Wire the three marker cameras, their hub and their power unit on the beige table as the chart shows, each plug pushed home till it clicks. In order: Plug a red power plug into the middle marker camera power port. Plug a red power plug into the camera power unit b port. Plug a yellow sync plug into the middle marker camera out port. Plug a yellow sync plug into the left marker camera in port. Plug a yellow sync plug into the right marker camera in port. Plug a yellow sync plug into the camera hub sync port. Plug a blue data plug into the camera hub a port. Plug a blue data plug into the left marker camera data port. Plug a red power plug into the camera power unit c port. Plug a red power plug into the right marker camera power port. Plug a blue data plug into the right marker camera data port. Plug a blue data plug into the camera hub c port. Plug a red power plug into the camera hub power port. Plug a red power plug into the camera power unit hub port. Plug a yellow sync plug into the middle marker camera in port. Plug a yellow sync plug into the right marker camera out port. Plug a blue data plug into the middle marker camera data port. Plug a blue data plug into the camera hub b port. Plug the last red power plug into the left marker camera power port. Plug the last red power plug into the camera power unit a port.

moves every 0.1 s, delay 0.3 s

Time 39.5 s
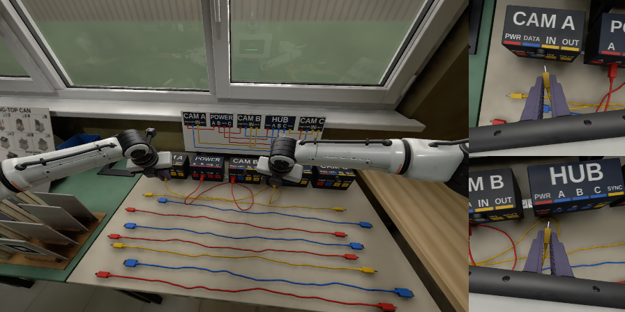C541 R536623348513592537595500468012e591541288 L428624358495592539599500514012e380552279

R482517511500491501500e487507504 L501513508500508500500
R493517509501497501500e490507503 L502515507
R499510505 L500510504
R500503501500500500500
hold
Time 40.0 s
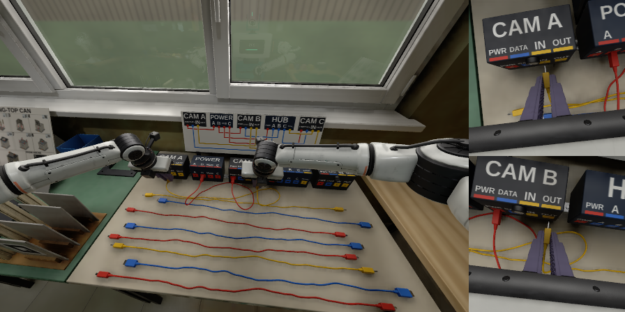C541 R521630353503592538600500491012e582545291 L428630362504592538600500491012e379554278

hold
L501500501
R500500502 L501499502
R500499504 L501499502
R500499504 L500499504
R501500505 L500500505
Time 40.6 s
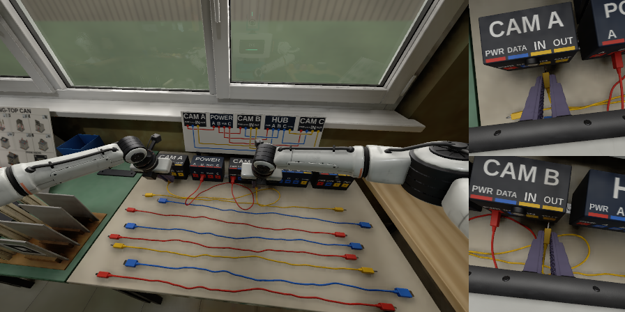C541 R521632354503592539600500491012e580546292 L428632363503592539600500491012e380555279

R501500506 L500500506
R501500507 L501499506
R500499507 L501499507
R500499508 L501499508
R500499508 L501499508
